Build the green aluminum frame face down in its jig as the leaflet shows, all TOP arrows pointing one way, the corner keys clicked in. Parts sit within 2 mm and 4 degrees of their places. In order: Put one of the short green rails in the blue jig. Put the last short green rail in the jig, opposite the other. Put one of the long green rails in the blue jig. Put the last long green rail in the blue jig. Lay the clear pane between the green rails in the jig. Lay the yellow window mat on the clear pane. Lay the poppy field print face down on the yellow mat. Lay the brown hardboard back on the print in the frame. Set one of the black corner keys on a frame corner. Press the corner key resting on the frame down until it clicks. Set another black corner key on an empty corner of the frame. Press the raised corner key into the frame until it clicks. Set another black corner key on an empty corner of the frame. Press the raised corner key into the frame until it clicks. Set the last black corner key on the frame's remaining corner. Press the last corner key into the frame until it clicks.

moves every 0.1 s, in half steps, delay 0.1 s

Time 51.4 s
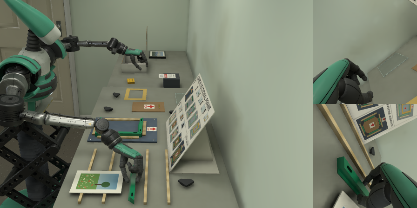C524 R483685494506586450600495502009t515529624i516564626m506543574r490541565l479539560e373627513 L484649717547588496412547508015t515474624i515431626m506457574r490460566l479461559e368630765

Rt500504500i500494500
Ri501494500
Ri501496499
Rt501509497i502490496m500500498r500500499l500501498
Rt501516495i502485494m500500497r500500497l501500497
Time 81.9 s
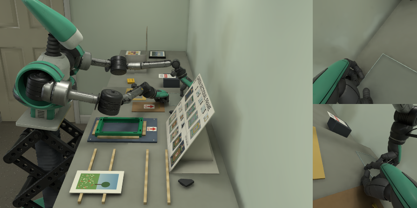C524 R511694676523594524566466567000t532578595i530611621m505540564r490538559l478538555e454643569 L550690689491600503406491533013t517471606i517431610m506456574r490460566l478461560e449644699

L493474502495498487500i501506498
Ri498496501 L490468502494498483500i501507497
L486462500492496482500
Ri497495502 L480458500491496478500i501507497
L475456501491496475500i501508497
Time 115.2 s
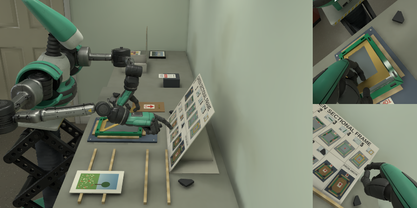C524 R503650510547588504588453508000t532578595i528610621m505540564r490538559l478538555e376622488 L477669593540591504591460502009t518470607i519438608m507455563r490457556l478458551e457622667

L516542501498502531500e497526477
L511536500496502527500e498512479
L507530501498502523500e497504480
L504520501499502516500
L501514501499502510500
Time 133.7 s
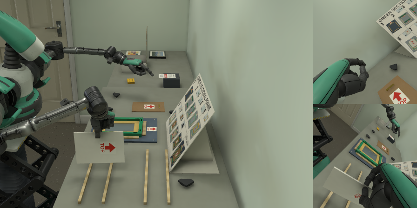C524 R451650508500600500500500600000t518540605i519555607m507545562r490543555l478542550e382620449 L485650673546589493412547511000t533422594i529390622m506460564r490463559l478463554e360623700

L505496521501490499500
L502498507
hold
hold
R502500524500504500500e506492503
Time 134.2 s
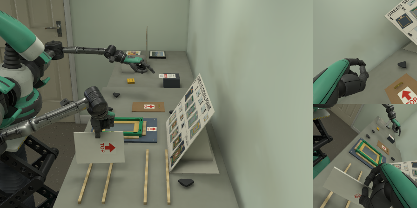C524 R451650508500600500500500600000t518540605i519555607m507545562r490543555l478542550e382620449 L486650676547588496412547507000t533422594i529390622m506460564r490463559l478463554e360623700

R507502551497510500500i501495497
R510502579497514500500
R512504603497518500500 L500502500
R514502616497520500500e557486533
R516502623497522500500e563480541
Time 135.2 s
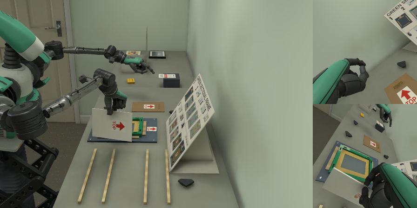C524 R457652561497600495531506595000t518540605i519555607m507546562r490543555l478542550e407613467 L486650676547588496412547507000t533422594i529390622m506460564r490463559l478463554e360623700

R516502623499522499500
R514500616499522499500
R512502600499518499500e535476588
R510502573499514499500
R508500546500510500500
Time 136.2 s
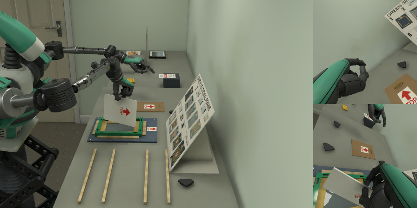C524 R461653595495600493550508586000t518540605i519555607m507546562r490543555l478542550e423605498 L486650676547588496412547507000t533422594i529390622m506460564r490463559l478463554e360623700

R503510503
R503512503
R501510501
R501512501
R500514500t501504499i501494496
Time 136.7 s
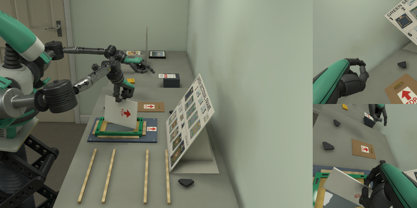C524 R462656596495600493550508586000t518540605i519555607m507546562r490543555l478542550e424607498 L486650676547588496412547507000t533422594i529390622m506460564r490463559l478463554e360623700

R500514500
R499514499500498500500
R497508492499486499500
R497502483497474500500
R495498479497470503500
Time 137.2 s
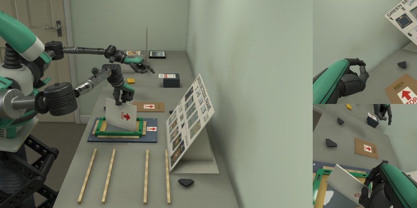C524 R462659595496600492544509589000t518540606i519554607m507545562r490543555l478542550e424609498 L486650676547588496412547507000t533422594i529390622m506460564r490463559l478463554e360623700

R495500479497468503500e500514492
R495500479499468501500e498510490
R494500478499468501500
R494500478497468503500
R494500480493470502500
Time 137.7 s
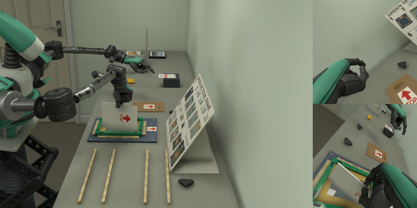C524 R461659589497599489516511598000t518540606i519554607m507545562r490543555l478542550e424613495 L486650676547588496412547507000t533422594i529390622m506460564r490463559l478463554e360623700

R497504494482480502500
R497506509472494501500
R497508511475500501500
R497508506483500500500
R499510501
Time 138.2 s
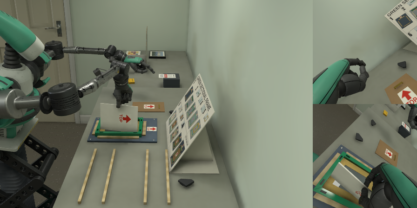C524 R461660588498596472504528596000t518539606i519554606m507545562r490543555l478542550e425611503 L486650677547588496412547507000t533422594i529390622m506460564r490463559l478463554e360623700

R497512500497500500500t500504498i500496498
R497512503490494499500t500502500i500499500
R499508507482490499500t500499500i500501500
R500506508487492499500
Re500492511
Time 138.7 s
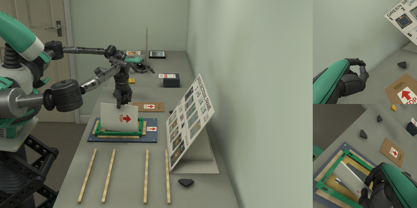C524 R460661589500593463500537593000t518537606i519555606m507546562r490543555l478542550e426610509 L486650676547588496412547507000t533422594i529390622m506460564r490463559l478463554e360623700

hold
R499498499500500500500
R499498499
R499498501497500500500t500498500i499503501
R500496503494500500500
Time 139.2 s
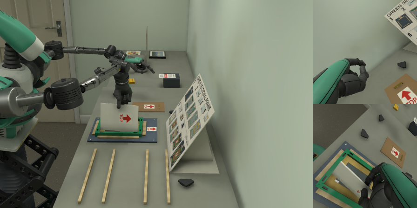C524 R460662589500593462499538593000t518537606i519555605m507546562r490543555l478542550e426609510 L486650676547588496412547507000t533422594i529390622m506460564r490463559l478463554e360623700

R500496506493500499500t500496500i499504501m500500501r500499501l500500501
R500496508492500500500t500495500i499505501m500499505r500498504l500499503
R499496513492500500500m500499506l501497504
R499498513t499495501i499506501m500500506r500498506l500499504
R499502513497500500500m500500506r500500504l500499502
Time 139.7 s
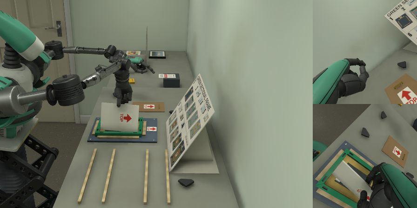C524 R460661591500590456499544590007t518531606i518562607m507544568r490541559l478540554e426608515 L486650676547588496412547507000t533422594i529390622m506460564r490463559l478463554e360623700

R500510517496500499500t499494500i499506500m500499505r500500503l500500502
R501518523493500499500t500496500i500503500m500499504r500500502
R499524524t500494501i500505500r500500502l501500502
R499534524t500497500r500500502
R499546524t499496500i499504500m499500502r500500502l500500502
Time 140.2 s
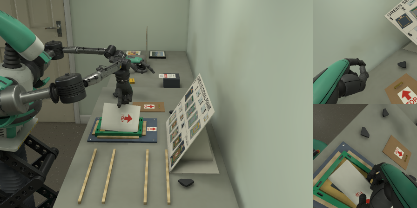C524 R460665597500588453500547588018t517524607i517570608m507544573r490541564l478539557e426609523 L486650677547588496412547507000t533422594i529390622m506460564r490463559l478463554e360623700

R501550523l500500502
R500552517m500500502e503542517
R500544514i500501500e503546511
R500534508e502534507
R500524506506500500500e501524493
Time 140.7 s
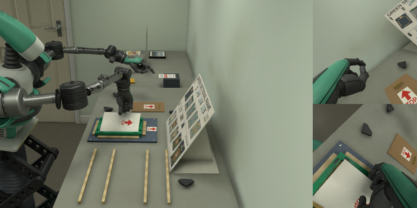C524 R460677602500588453499547588022t516521607i516573608m506544575r490541566l478539559e427619528 L486650676547588496412547507000t533422594i529390622m506460564r490463559l478463554e360623700

R500518500517500500500m500500499
R498514496528500499500
R500510494534500499500
R500512497533500501500i500499499
R500510500530500501500
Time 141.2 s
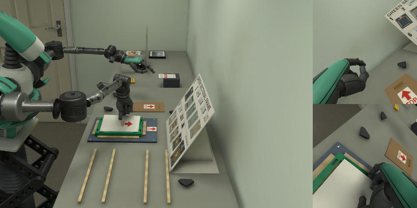C524 R460682603500596472499528596023t516521607i516574608m506544574r490541566l478539559e428625519 L486650676547588496412547507000t533422594i529390622m506460564r490463559l478463554e360623700

R500508503524500501500
R500502506
R499500510503500500500
R500498511
R499498510
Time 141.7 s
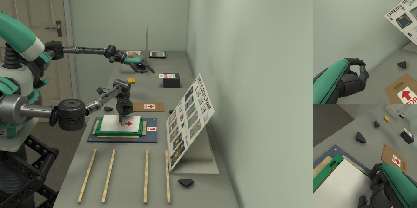C524 R460683605500599486499514599023t516521607i517573607m506544574r490541566l478539559e427631512 L486650676547588496412547507000t533422594i529390622m506460564r490463559l478463554e360623700

hold
hold
hold
hold
R500484500
R500470503i500499500
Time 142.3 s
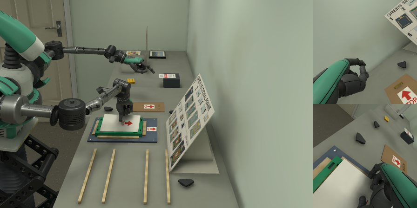C524 R460683606500599485499515599023t516521607i517573607m506544574r490541566l478539559e427630513 L486650676547588496412547507000t533422594i529390622m506460564r490463559l478463554e360623700

R500458506
R500456506m499500501e500474503
R499462504
R497472503i500501500
R499486501
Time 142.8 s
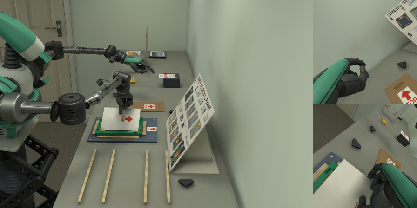C524 R460673607500599485500515599022t516521607i517573608m506544575r490541566l478539559e428625514 L486650676547588496412547507000t533422594i529390622m506460564r490463559l478463554e360623700

Rm501500500
hold
hold
R498502496
R498506493
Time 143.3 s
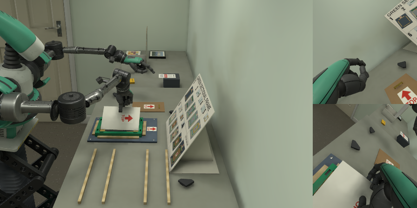C524 R460672607500599485499515599023t516521607i517574608m506544575r490541566l478539559e428625514 L486650676547588496412547507000t533422594i529390622m506460564r490463559l478463554e360623700

R498508490
R498510487
R497510486
R497510486
R497510486
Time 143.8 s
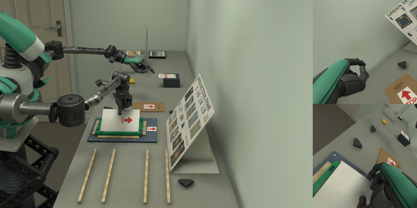C524 R460675604500599486499514599023t516521607i517574608m506544575r490541566l478539559e427626511 L486650676547588496412547507000t533422594i529390622m506460564r490463559l478463554e360623700

R498510487
R498508490
R498506493
R499510499
R499516504
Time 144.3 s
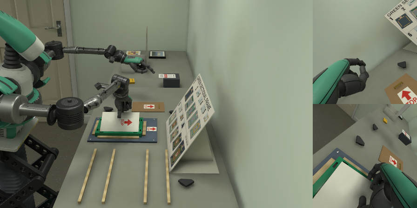C524 R459677602500599486499514599023t516521607i517574608m506544575r490541566l478539559e427627508 L486650676547588496412547507000t533422594i529390622m506460564r490463559l478463554e360623700

R499518507
R500518506
R499516504
R500514503
hold
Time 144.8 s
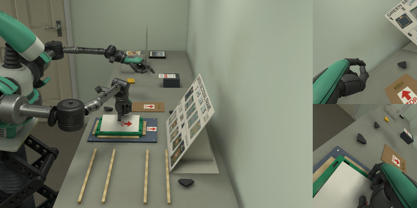C524 R459682603500599485499515599023t516521607i517574608m506544575r490541566l478539559e427630510 L486650676547588496412547507000t533422594i529390622m506460564r490463559l478463554e360623700

R499502501
hold
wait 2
R500498497t500497500i500502500
R498496493
R498496493t500495500i499504500
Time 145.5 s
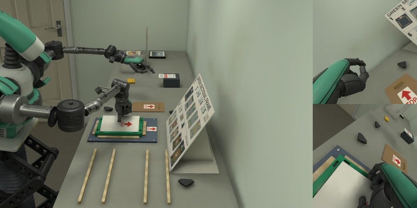C524 R459682603500599486499514599026t516519607i516575608m506544575r490541566l478539559e427630509 L486650676547588496412547507000t533422594i529390622m506460564r490463559l478463554e360623700

R500496494t500497500
R500494494t499495503i499505503
R500492494t500498501i500502501
R498490496t499495507i499504507
R497490497t499497504i499502504
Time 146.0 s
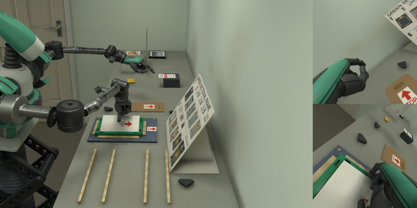C524 R459681601500599486499514599033t516514609i516580610m506544575r490541566l478539559e427630508 L486650676547588496412547507000t533422594i529390622m506460564r490463559l478463554e360623700

R497490497t499494508i499505508
R500490497t500498503i500502503e500490497
R500492497t500496507i501503508e500490497
R500494497t500499503i501501503
R499494499t500496506i501502507
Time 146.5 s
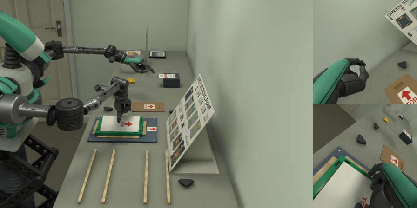C524 R459679601500599485499515599043t515507619i515588621m506544575r490541566l478539559e427628507 L486650676547588496412547507000t533422594i529390622m506460564r490463559l478463554e360623700

R499494499i500502503
R497494500t500496503i500507503
R499494501t502496501
Rt502496501i500503501
R500498500t499497501i500499500
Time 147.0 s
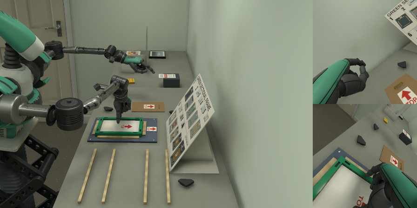C524 R458677601500599486499514599053t516502624i515596626m506544575r490541566l478539559e427627507 L486650676547588496412547507000t533422594i529390622m506460564r490463559l478463554e360623700

hold
Rt499500500
R500496500
R500476500
R500456500
R497452500
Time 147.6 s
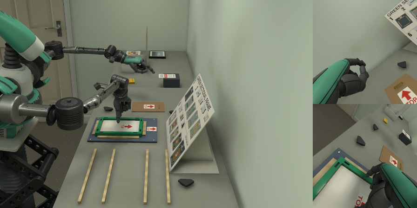C524 R459674601500599485499515599054t515500625i515594626m506544575r490541566l478539559e427625507 L486650676547588496412547507000t533422594i529390622m506460564r490463559l478463554e360623700

R497460500
R500476500
hold
R500500500
hold
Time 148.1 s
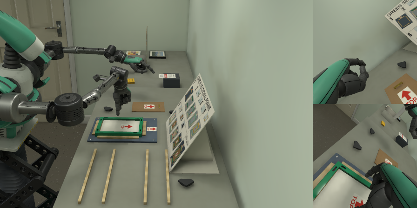C524 R459667601500599485499515599054t515500625i515594626m506544575r490541566l478539559e427623508 L486650676547588496412547507000t533422594i529390622m506460564r490463559l478463554e360623700

hold
Lt500507508i498500500
Lt497528524i493501501m500499503r500499501
Lt491557531i491503502m500498507r500500502l501500501
Lt487571521i491504502m501499507r500499505l501499503
Lt486563505i493503501m501498505
